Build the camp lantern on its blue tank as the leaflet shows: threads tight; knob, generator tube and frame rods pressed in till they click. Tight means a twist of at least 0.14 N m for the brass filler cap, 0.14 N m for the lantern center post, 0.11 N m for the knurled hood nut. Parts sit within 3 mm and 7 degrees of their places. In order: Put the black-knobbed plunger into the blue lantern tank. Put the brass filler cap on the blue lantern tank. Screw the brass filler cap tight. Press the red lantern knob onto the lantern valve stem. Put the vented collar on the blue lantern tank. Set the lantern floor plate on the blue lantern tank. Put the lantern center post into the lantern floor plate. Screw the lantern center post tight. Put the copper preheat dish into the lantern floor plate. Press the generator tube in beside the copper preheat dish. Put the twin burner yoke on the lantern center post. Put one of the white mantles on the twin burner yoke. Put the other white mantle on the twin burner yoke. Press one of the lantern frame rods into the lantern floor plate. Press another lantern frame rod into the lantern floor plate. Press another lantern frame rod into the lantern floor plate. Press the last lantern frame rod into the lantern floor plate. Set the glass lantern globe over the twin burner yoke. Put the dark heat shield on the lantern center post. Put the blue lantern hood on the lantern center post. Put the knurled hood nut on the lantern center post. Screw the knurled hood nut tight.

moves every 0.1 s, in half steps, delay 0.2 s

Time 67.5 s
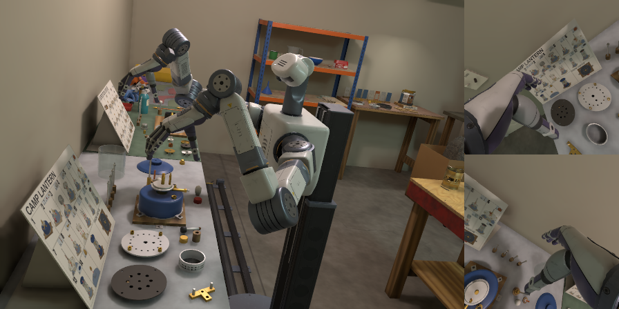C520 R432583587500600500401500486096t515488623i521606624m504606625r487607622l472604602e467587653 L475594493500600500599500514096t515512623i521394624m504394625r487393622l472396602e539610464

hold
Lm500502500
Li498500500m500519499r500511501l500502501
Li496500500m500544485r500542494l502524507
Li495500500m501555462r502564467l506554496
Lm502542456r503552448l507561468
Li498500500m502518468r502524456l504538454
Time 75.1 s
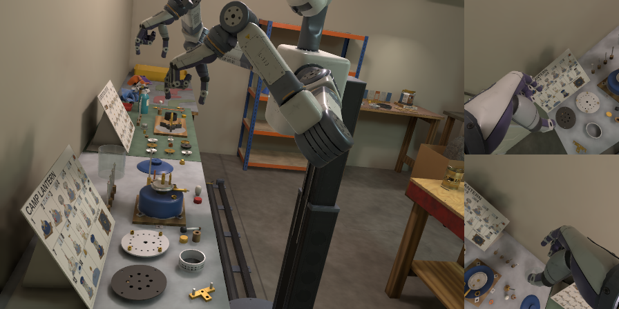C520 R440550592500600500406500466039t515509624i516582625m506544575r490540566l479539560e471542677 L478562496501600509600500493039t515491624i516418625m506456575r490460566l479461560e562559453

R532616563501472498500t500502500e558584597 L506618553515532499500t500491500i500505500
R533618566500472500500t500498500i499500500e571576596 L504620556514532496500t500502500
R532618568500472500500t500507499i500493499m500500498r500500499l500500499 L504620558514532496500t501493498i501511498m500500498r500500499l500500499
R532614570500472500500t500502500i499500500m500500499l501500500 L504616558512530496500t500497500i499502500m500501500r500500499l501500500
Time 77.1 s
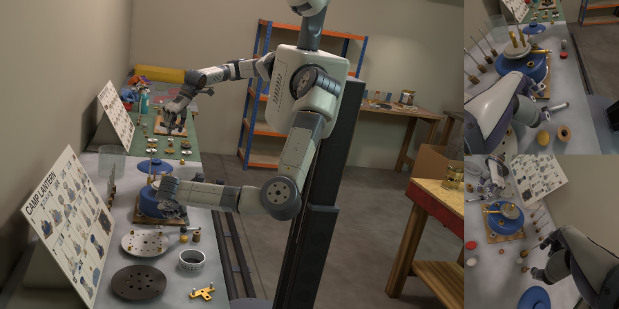C520 R459621632500600500440500420028t515518624i515577626m506544574r490540566l478539560e515565723 L483670547542587525551500414019t515477624i515430625m506456574r490460567l478461560e548612486

L498516493
L497534489
L499540491
L501534496
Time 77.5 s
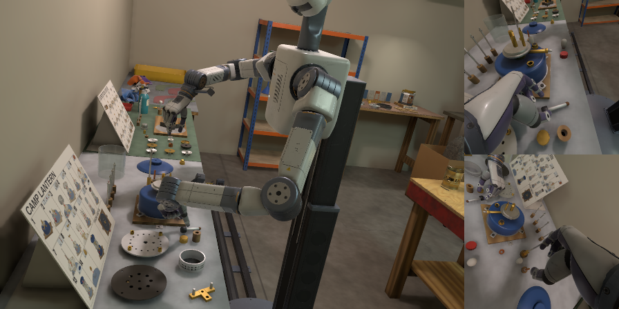C520 R459621632500600500440500420028t515518624i515577626m506544574r490540566l478539560e515565723 L483672546542587525551500414019t515477624i515430625m506456574r490460567l478461560e547612487

L500520500
L500506500
hold
hold
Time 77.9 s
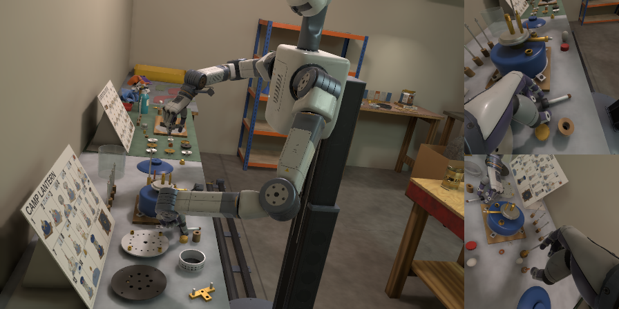C520 R459621632500600500440500420028t515518624i515577626m506544574r490540566l478539560e515565723 L483678546542587525551500414019t515477624i515430625m506456574r490460567l478461560e547614489

Lt500495500i500505500
hold
Lt500495500i500505500
Lt500496500i500505500
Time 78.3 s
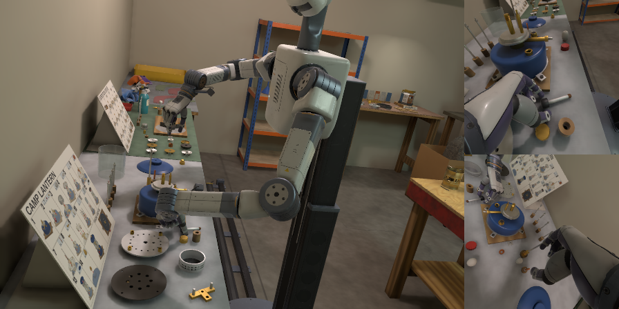C520 R459621632500600500440500420028t515518624i515577626m506544574r490540566l478539560e515565723 L483678545542587525551500414014t515473624i515433626m506456574r490460567l478461560e547614488

Lt500496500i500505500
Lt500496500i500505500
Lt500498499i500504499r500500499
Lt500491497i501510497m500500498r500500498l501500498
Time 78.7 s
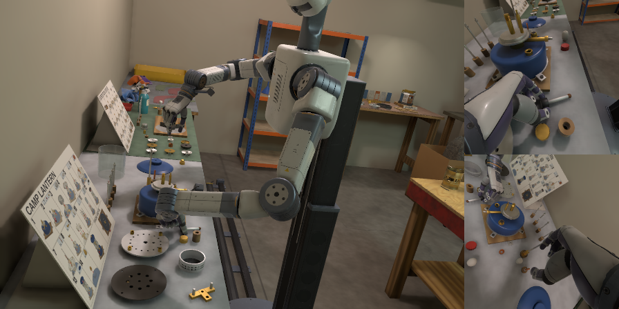C520 R459621632500600500440500420028t515518624i515577626m506544574r490540566l478539560e515565723 L483678546542587525551500414009t515470625i515437626m506456574r490460567l478461560e547614488

Lt501485495i502515494m500500497r500500497
Lt502483494i503516494m500500497r500500497l501499497
L500496500t502482494i503516494m500500497r500500497
L499476502499502502500t502483495m500500497r500500497l501500497
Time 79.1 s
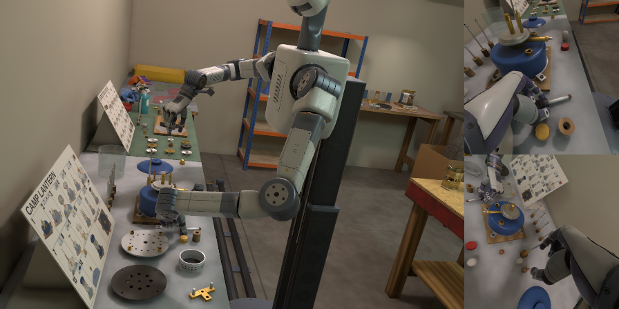C520 R459621632500600500440500420028t515518624i515577626m506544574r490540566l478539560e515565723 L483678545542587525551500414007t515469624i515439625m506456572r490460564l479461558e547614488

L499454504498504506500m500500497r500500497l500500498
L496440513489514520500m500500497r500500497l500500498
L494438523482524534500m500500497r500500497l500500498
L494444532482528542500
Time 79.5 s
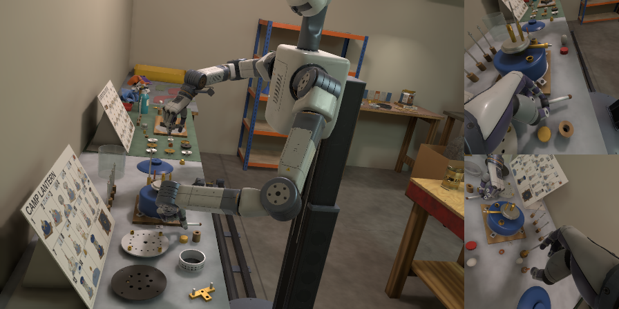C520 R459621632500600500440500420028t515518624i515577626m506544574r490540566l478539560e515565723 L483670546537591520547500412007t515469624i516439625m506456568r490460561l479460555e548611485

L494454530483530545500m500500497r500499497l500499498
L494458530484532547500
L493460527488532549500
L495460528490530549500m500499498r500499499l500499499
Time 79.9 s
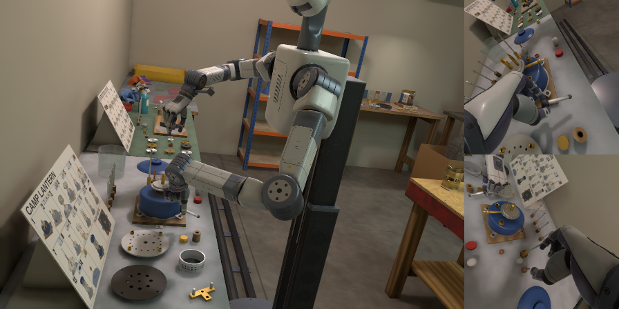C520 R459621632500600500440500420028t515518624i515577626m506544574r490540566l478539560e515565723 L480660552509600502527500404007t515469624i516439625m507456565r490459557l478460552e548609482

L496460526492530548500
L494462525496532549500
L494464525498532550500r499499499
L494464525502530551500
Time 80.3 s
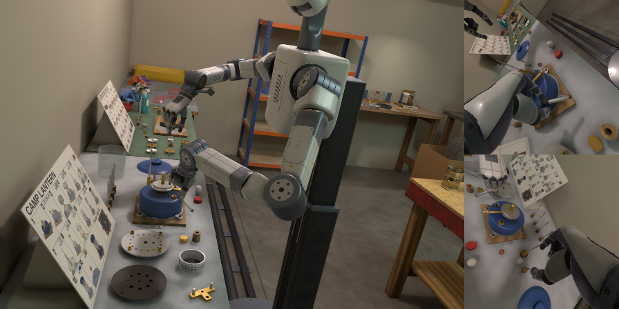C520 R459621632500600500440500420028t515518624i515577626m506544574r490540566l478539560e515565723 L478652557473596499505500400007t515469624i516439625m507455563r490458557l478459551e549607480

L494462523504530550500
L493464521507532549500
L493466521509532549500
L492472518512530546500
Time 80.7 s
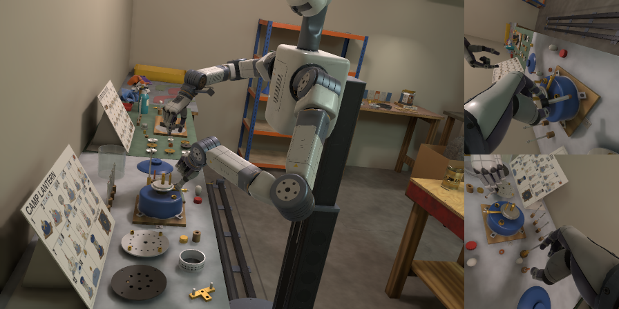C520 R459621632500600500440500420028t515518624i515577626m506544574r490540566l478539560e515565723 L475643563442581510483500402007t515469624i516439625m507455563r490458556l478459551e553605477

L492480518513526542500
L492502512509518528500
L496524505506510515500
L499522502
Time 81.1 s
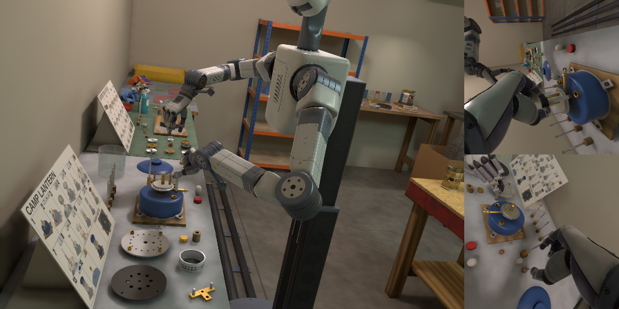C520 R459621632500600500440500420028t515518624i515577626m506544574r490540566l478539560e515565723 L473639567425560528465500406007t515469624i516439625m507455563r490458556l478459551e555602474

L500510500501502503500
hold
L500500500
hold
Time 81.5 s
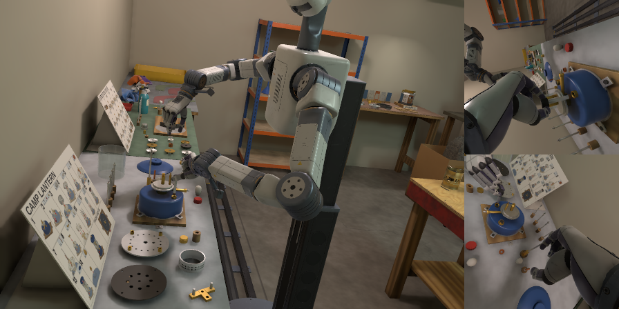C520 R459621632500600500440500420028t515518624i515577626m506544574r490540566l478539560e515565723 L472642567424557530463500407007t515469624i516439625m507455563r490458556l478459551e555603474

L499502502503500499500t503483495r500499500
L499506502505500497500
L500510500
L500512500503500499500
L500514500
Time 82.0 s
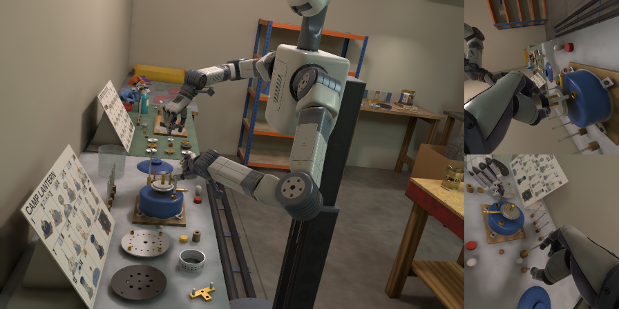C520 R459621632500600500440500420028t515518624i515577626m506544574r490540566l478539560e515565723 L472642567424557532463502407007t516469624i516439625m507455563r490457556l478459551e556603474

L500514500
hold
hold
hold
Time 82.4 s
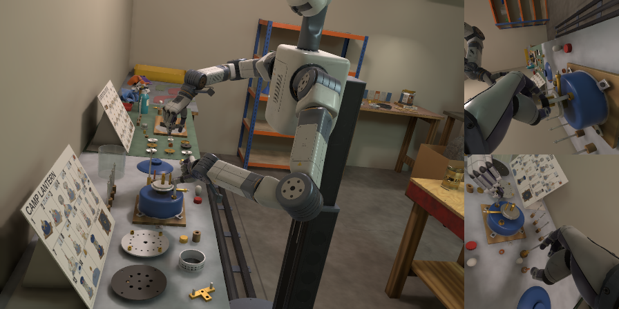C520 R459621632500600500440500420028t515518624i515577626m506544574r490540566l478539560e515565723 L472645567425557532463503407007t516469624i516439625m507455563r490457556l478459551e556604475

L502518501
L500536500
L500548500
L500548500
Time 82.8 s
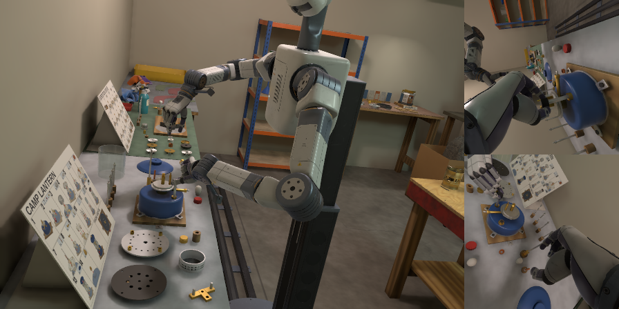C520 R459621632500600500440500420028t515518624i515577626m506544574r490540566l478539560e515565723 L473648567425557532463503407007t516469624i516439625m507455563r490457556l478459551e556605476

L500540500
L500526500
L500514500
hold
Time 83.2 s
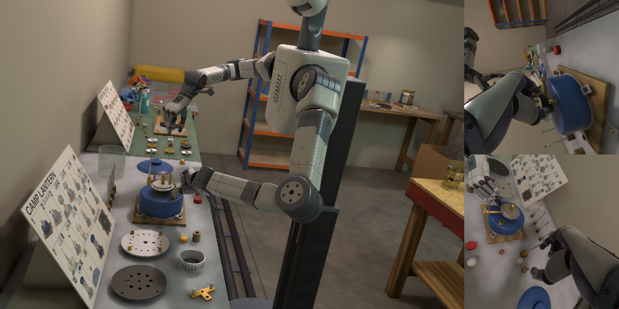C520 R459621632500600500440500420028t515518624i515577626m506544574r490540566l478539560e515565723 L472656567425557532463503407007t516469624i516439625m507455563r490457556l478459551e557607478

hold
Lt502487496i501512496
Lt501496499i501504499
Lt500501500i500499500
Lt500503500i500497500
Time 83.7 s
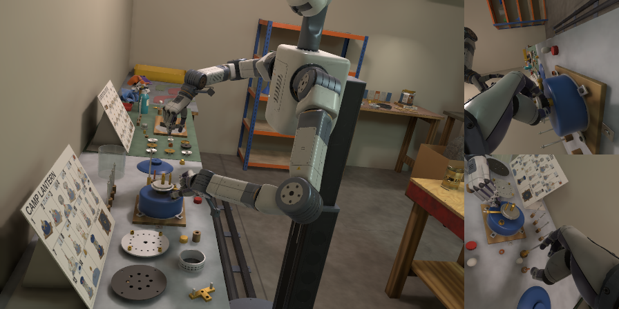C520 R459621632500600500440500420028t515518624i515577626m506544574r490540566l478539560e515565723 L473657568424557532463503407008t515469624i515438625m507455563r490457556l478459551e557608478

Lt500505500i500495500
L500500500t501506500i500494500m500502503r500501502l500501501
Lt500504500m500500506r500502506l501502505
Lm500500506r500501504l500501504
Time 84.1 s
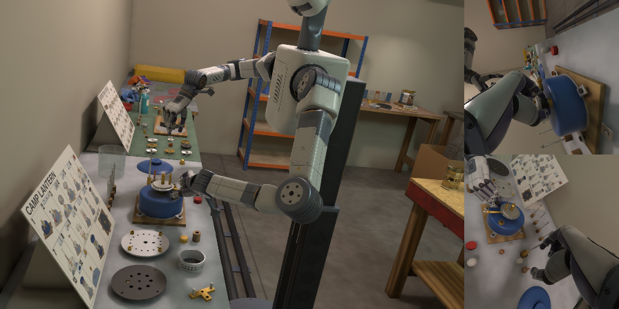C520 R459621632500600500440500420028t515518624i515577626m506544574r490540566l478539560e515565723 L473658567425557532463503407014t515473624i516434625m507455563r490457556l478459551e557608478

Lm500500506r500501503
Li499500500m500501505r500500502l500500502
hold
Lr500500502
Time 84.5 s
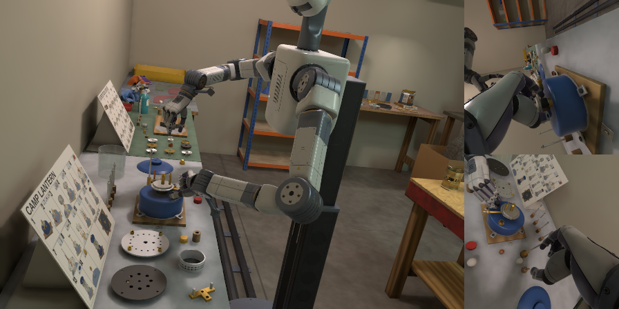C520 R459621632500600500440500420028t515518624i515577626m506544574r490540566l478539560e515565723 L473657568425557532463503407018t515476624i516430625m507456571r490459561l478460556e557608478

Lm500500502r500500502l501500502
L500496500t500506500i500494500r500500502
L501478496498498499500r500500502
L503460491497494495500l500500501
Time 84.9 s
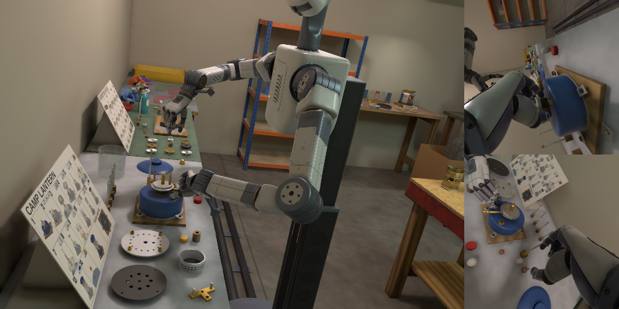C520 R459621632500600500440500420028t515518624i515577626m506544574r490540566l478539560e515565723 L473657568425557532463503407019t515477624i515429625m507457574r490459564l479460558e557608478

L512460470496480486500i500498500r500501501
L521474450493466477500r500501501l500501501
L527490437493458470500
L525508437494456468500
